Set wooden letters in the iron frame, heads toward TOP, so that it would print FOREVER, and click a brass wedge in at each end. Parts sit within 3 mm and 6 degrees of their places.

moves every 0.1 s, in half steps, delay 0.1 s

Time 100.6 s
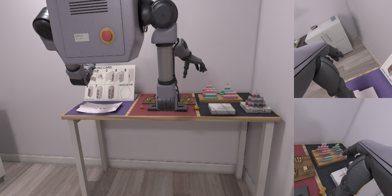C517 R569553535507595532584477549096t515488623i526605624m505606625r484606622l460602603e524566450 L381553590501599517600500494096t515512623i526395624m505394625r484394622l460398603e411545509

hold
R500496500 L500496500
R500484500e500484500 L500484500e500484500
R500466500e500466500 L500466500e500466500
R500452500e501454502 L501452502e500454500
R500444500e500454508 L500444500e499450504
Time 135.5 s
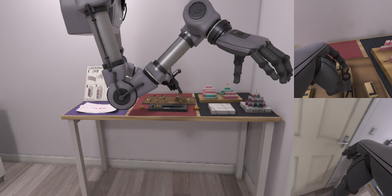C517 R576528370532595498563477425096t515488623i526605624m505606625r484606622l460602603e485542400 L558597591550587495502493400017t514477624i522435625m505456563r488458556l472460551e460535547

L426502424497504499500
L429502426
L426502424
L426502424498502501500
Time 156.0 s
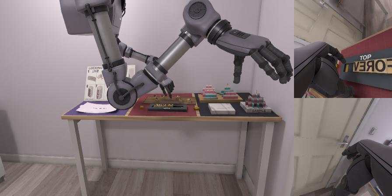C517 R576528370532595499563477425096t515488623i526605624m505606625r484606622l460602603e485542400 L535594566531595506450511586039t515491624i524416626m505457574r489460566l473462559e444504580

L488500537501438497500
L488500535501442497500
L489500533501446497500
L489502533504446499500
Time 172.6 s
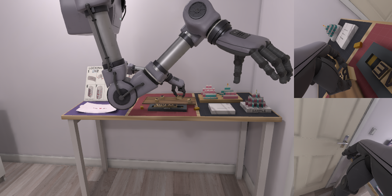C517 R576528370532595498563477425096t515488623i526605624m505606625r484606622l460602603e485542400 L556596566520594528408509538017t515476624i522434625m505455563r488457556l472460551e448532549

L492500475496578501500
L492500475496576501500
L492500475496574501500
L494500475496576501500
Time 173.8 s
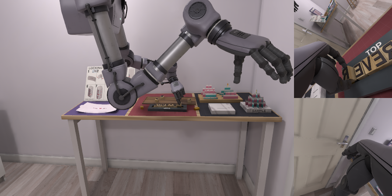C517 R576528370532595498563477425096t515488623i526605624m505606625r484606622l460602603e485542400 L553604553532594491501509600017t515476624i522434625m505455563r488457556l472460551e470528559

L500500500500500500500
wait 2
L498502501500502500500
L496506501500504500500
L496510501
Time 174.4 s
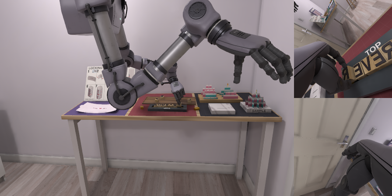C517 R576528370532595498563477425096t515488623i526605624m505606625r484606622l460602603e485542400 L552604553532594491502509600017t515476624i522434625m505455563r488457556l472460551e471528559

L496510501
L496510501
L498510501
L500508500
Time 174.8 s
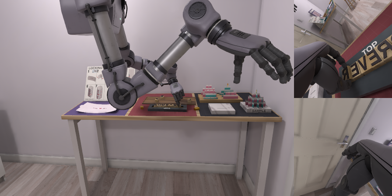C517 R576528370532595498563477425096t515488623i526605624m505606625r484606622l460602603e485542400 L552606553531594490503509600017t515476624i522434625m505455563r488457556l472460551e471529558

L500506500
L500506500
L498506501
hold
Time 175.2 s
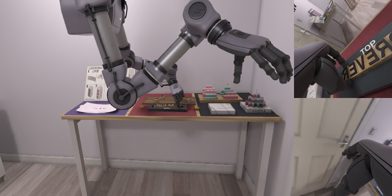C517 R576528370532595498563477425096t515488623i526605624m505606625r484606622l460602603e485542400 L552608553531594490503509600017t515476624i522434625m505455563r488457556l472460551e472529557

hold
L500502500499500498500t502492499i499508498
L500502500499500496500t501500500i500501500
Lt500501500i500499500
hold
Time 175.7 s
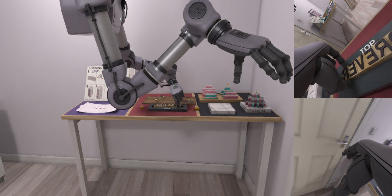C517 R576528370532595498563477425096t515488623i526605624m505606625r484606622l460602603e485542400 L551608553533594490503510600018t514476624i522432626m505455563r488457556l472460551e472529557

Lt500502500i500500499
L500500500
L500498500501500502500t500507500i500496500m500500501
L500494500t501511500i501490500m500501505r500502505l500501504
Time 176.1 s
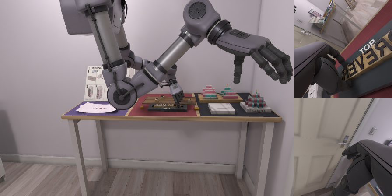C517 R576528370532595498563477425096t515488623i526605624m505606625r484606622l460602603e485542400 L551608553533594490503510600020t514477624i522431625m505455563r488457556l472460551e471529558

L502484499499500503500t501513500i501488500m500502507r500501505
L498472501499498503500i501490500m500501508r500501505l500501504
L490456503501484504500t500504500m500500506r500501505l500501504
L476448505502468508500r500501505l500501504
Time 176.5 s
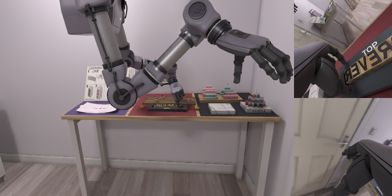C517 R576528370532595498563477425096t515488623i526605624m505606625r484606622l460602603e485542400 L551605553531594490502510600038t515490624i524419625m505457570r488458561l473461555e470528559

L464462505500450513500m500500502r500501504l500501503
L458482505497436516500
L453496504495430516500l500500501
L452500507495430516500
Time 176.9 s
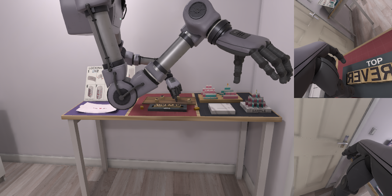C517 R576528370532595499563477425096t515488623i526605624m505606625r484606622l460602603e485542400 L545597555525597500469508595040t515491624i524416625m505456574r489460566l473462559e454521567

L452502509493430517500
L452502509490430516500
L452502509489428512500
L450504509487430510500
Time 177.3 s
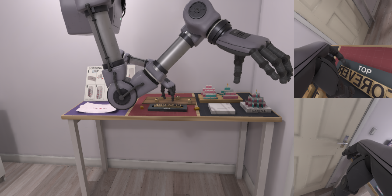C517 R576528370532595498563477425096t515488623i526605624m505606625r484606622l460602603e485542400 L534597556511599504427505568040t515491624i524416625m505456574r489460566l473462559e440515569

L451504511485430511500
L449504512484428509500
L447504512483428507500
L445504511483428505500
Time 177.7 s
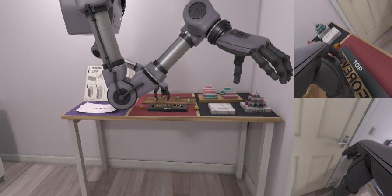C517 R576528370532595498563477425096t515488623i526605624m505606625r484606622l460602603e485542400 L524598559503600498403504524040t515491624i524416625m505456574r489460566l473462559e428512565

L445504513482428503500
L447504512484428501500
L445504511482428497500
L445504511484428495500
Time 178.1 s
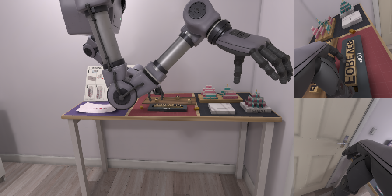C517 R576528370532595498563477425096t515488623i526605624m505606625r484606622l460602603e485542400 L513598561504599487404500474040t515491624i524416625m505456574r489460566l473462559e417509559

L444504509483430493500
L444504509484428490500
L445504506486430490500
L445504506486428488500
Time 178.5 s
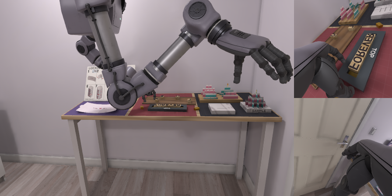C517 R576528370532595498563477425096t515488623i526605624m505606625r484606622l460602603e485542400 L502599562517597480428498430040t515491624i524416625m505456574r489460566l473462559e409506553

L445504505487430485500
L443504505489428485500
L442504503493428483500
L446506502495430483500
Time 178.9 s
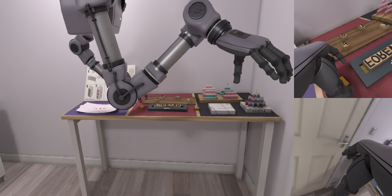C517 R576528370532595498563477425096t515488623i526605624m505606625r484606622l460602603e485542400 L491599564535592485471496404040t515491624i524416625m505456574r489460566l473462559e403505544

L454514502497436482500
L468520499497444484500
L485526500499460490500
L501528502501478496500
